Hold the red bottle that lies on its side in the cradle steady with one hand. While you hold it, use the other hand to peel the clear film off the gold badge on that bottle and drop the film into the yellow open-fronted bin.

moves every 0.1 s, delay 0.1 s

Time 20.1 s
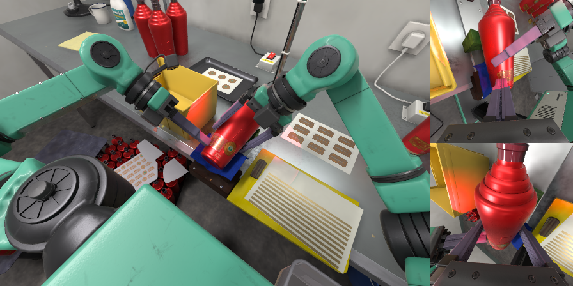C554 R507583316443582504574554459076e575568260 L495579310571566477546431444001e400552277

hold
L503499497504499505500
L504498496507498509500
L505498496508497510500
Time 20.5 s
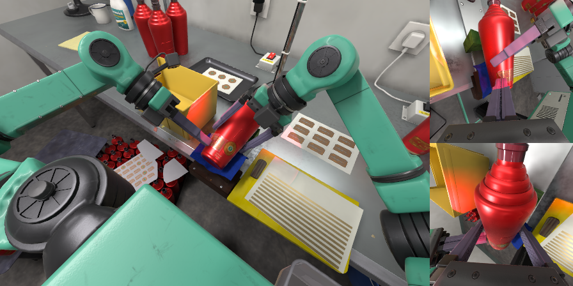C554 R507583316443582504574554459076e575568260 L495578310568571480550436442001e400551277

L504497496508497510500
L503496496508497510500e503499516
L503494496507497510500e505499519
L503493496506498509500
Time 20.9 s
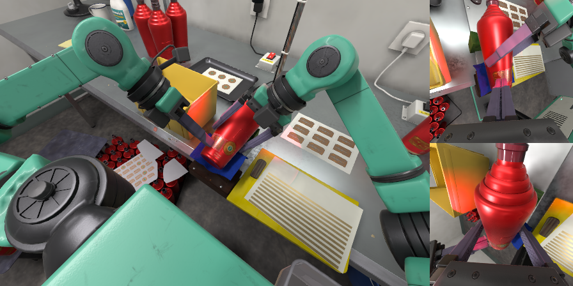C554 R507583316443582504574554459076e574568260 L496576308556583493562453437001e401550284

L504493495506498507500
R500503500 L505494494505498506500
L507496493504499505500
L509498493503499504500
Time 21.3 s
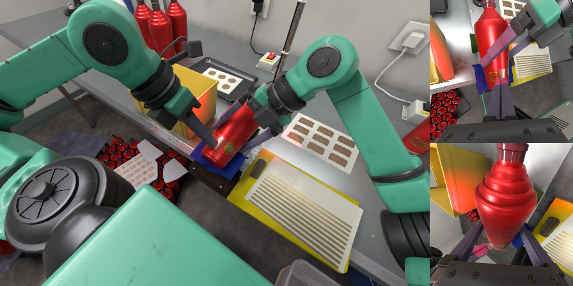C554 R507583316443582504574554459076e575568260 L499574306548588501568464436001e405547293

L509500492
L510502492501500501500
L509502492
L506501495
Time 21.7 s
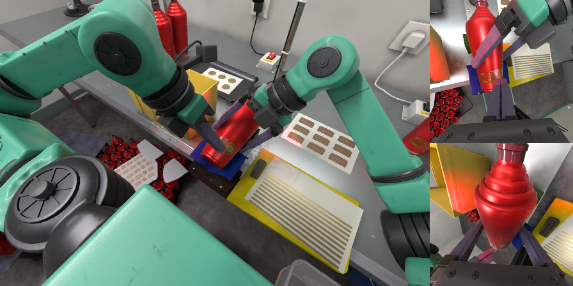C554 R507583316443582504574554459076e575568260 L503574302545589503569467436001e409546300

hold
hold
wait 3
L500500501
hold
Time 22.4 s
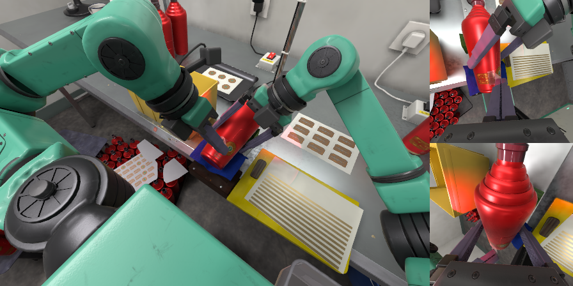C554 R507583316443582504574554459076e575568260 L503574302545589503569467436001e409546301

hold
hold
L504502497
L507503495499500501500
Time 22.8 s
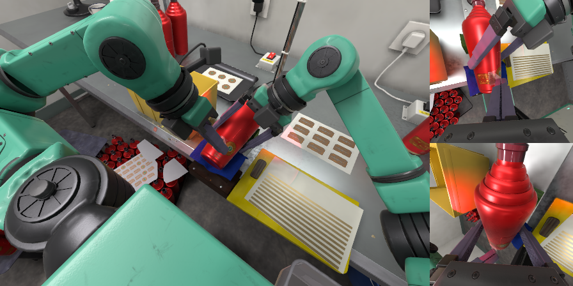C554 R507583316443582504574554459076e575568260 L504575302545589503569467436001e409546301

L508504494
L508504494
L508504494499501500500
L508504495498501499500
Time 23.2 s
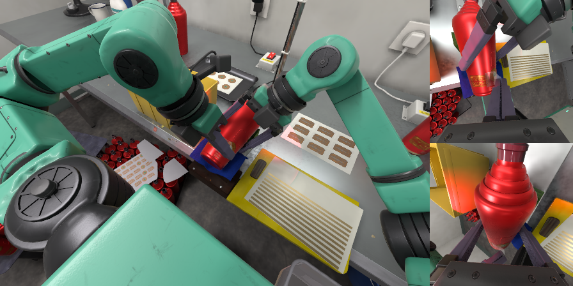C554 R507583316443582504574554459076e575568260 L507576300545589502569467436001e412546305

L509505495498501499500
L508504494498501499500
L508503494498501498500
L508503494
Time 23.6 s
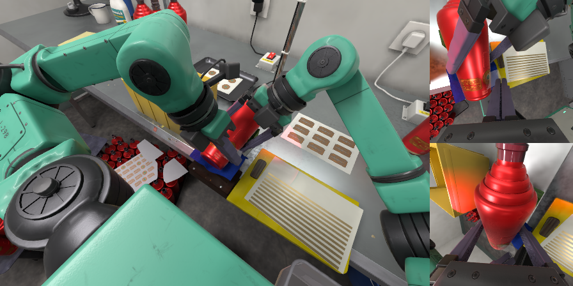C554 R506583316443582504574554459076e575568260 L511579297546589498567463436001e415546309

L508501493499500498500
L508498493498501498500
L505497495
hold
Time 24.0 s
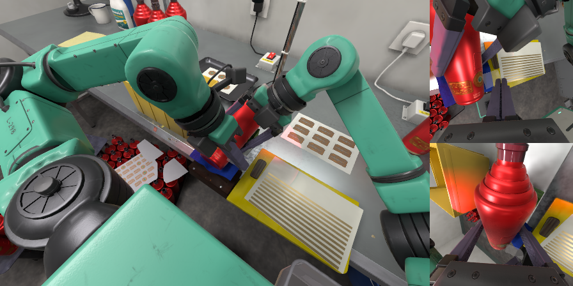C554 R507583316443582504574554459076e575568260 L514579295548588496566461436001e417546311

hold
hold
L498486499
L496472499
L494464500
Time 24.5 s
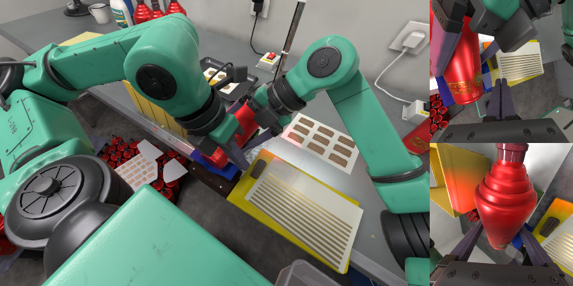C554 R506583316443582504574554459076e575568260 L513574295548587496566460436001e419546312

L491461502501499501500
L485463510502499502500
L479469521504498503500
L472479531505497505500
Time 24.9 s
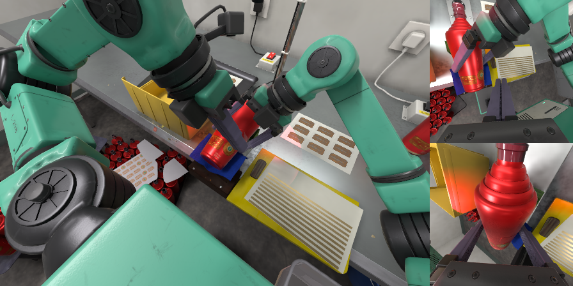C554 R506583316443582504574554459076e574568260 L508558298547588498567463436001e420543313

L467487538507496506500
L466491542507496506500
L466492542507496507500
L467495544508496507500
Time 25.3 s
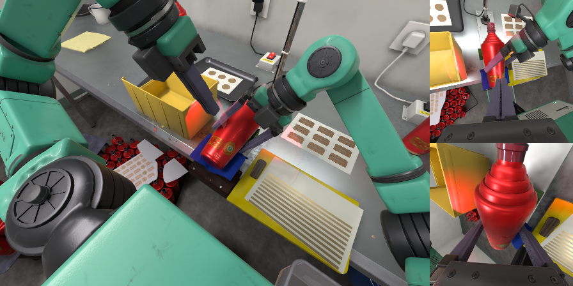C554 R507583316443582504574554459076e575568260 L496553312541591507572472437001e416544309

L468497545508496507500
L470501546508496507500
L473504548508496507500
L474507549508496507500
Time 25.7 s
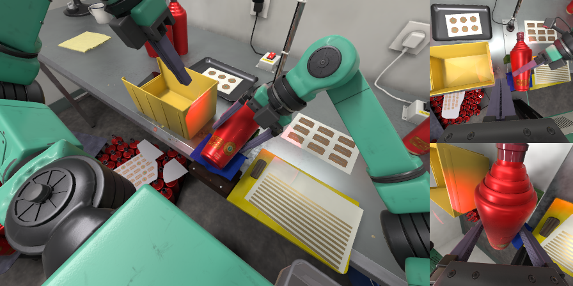C554 R507583316443582504574554459076e575568260 L483552331533593518577485438001e413545306

L475509549508496506500
L476513548508496506500
L479518545507496506500
L484528536505497505500
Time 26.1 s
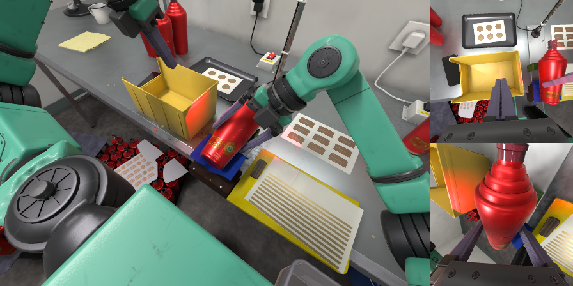C554 R507583316443582504574554459076e575568260 L472555351524593529581498441001e411545304

L490537527504498503500e492504490
L495543519503499502500e491506489
L499546512
L500547509
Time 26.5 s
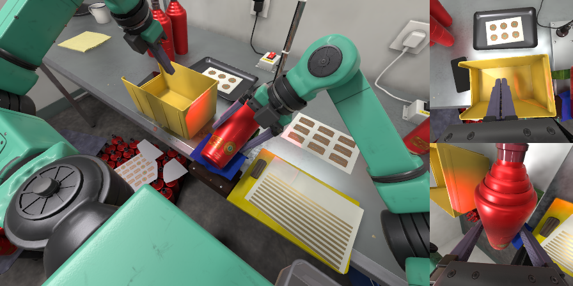C554 R507583316443582504574554459076e575568260 L468572364518592534583505444001e408547299

L500546508
L501541507
L500534505501500500524
L496526505
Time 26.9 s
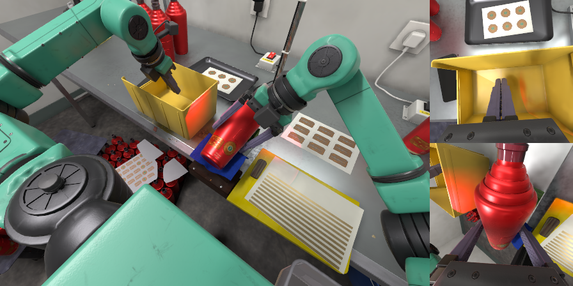C554 R507583316443582504574554459076e575568260 L468591368518592535583505444001e407547297

L492517506500500500500
L487509509
L483501510
L485488506
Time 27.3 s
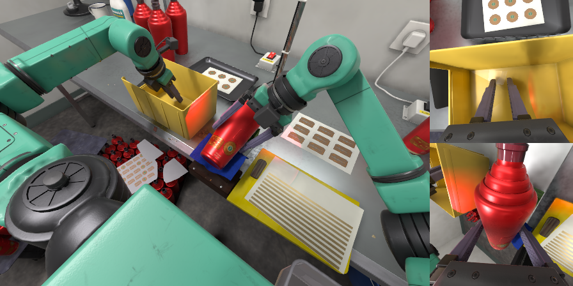C554 R507583316443582504574554459076e575568260 L465597371518592535583505444025e406547297

L491475501
L495467496
L497466493e499502500
L499478494e500503501
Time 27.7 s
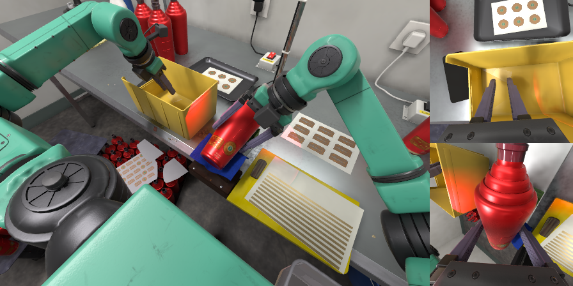C554 R507583316443582504574554459076e575568260 L460588372518592535583505444025e406546295

hold
hold
hold
R500501500500500499510 L498488497502499499500
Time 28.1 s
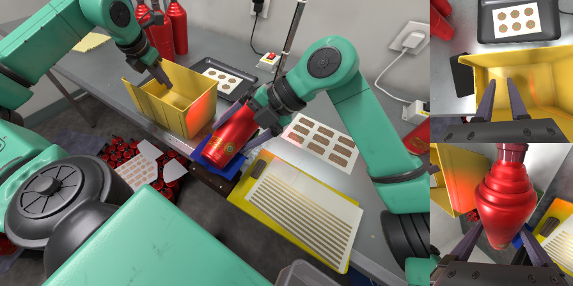C554 R507583316443582504574554459076e575568260 L460583370518592535583505444025e406547296

R500499499 L496476494505499498500
L495467491507498497500
R501497498 L495461489508498496500
R506490497 L495457487508498496500
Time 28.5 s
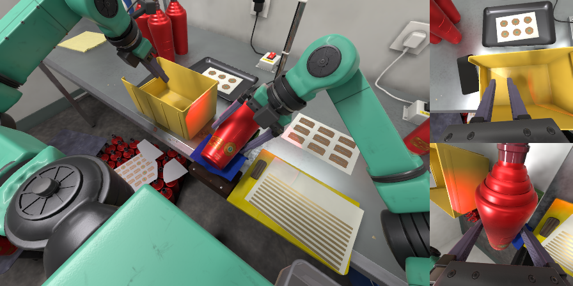C554 R507583316443582504574553459080e575567259 L458572367520588542584507446025e404547290

R513482497 L495458487508498497500
R521473496 L495464490507498497500e498503496
R527468494 L497472492505498497500e500504500
R527469493e513481495 L498484495
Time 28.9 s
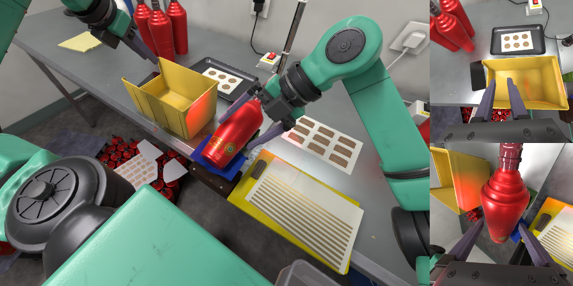C554 R513574315443582504574553459080e578562259 L456556363523582553586508450025e403548288

R523475493e513481494 L500494498501500500500
R513485495
hold
R500499499 L499500499
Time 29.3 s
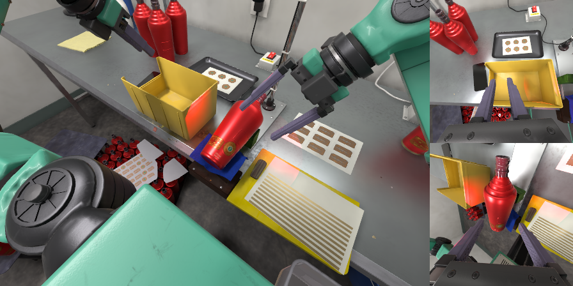C554 R521565313443582504574553459080e581557257 L456553363523581554586508450025e403548288

R500500499
hold
hold
R501500498 L501498497
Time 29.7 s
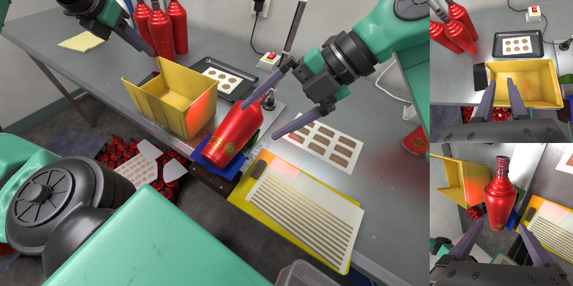C554 R521565313443582504574553459080e582557257 L455553363524581554586508450025e403548288

L501498497
R500500498
hold
hold
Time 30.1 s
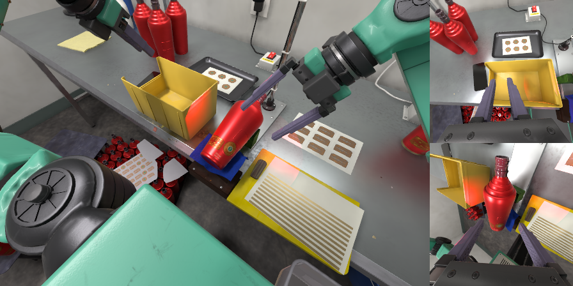C554 R521565313443582504574553459080e582557257 L456553362523581554586508450025e403548288

hold
hold
hold
hold
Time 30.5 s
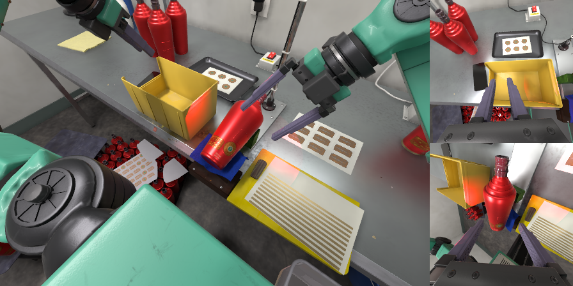C554 R521565313443582504574553459080e582557257 L456553362523581554586508450025e403548288

hold
hold
hold
hold
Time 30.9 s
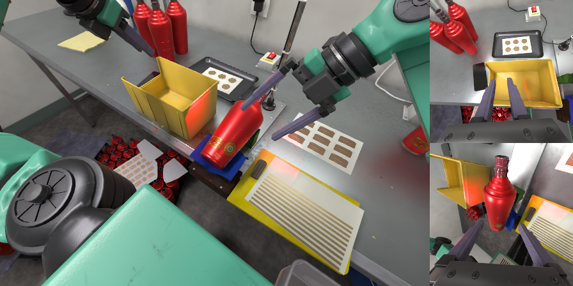C554 R521565313443582504574553459080e582557257 L456553362523581554586508450025e403548288

done
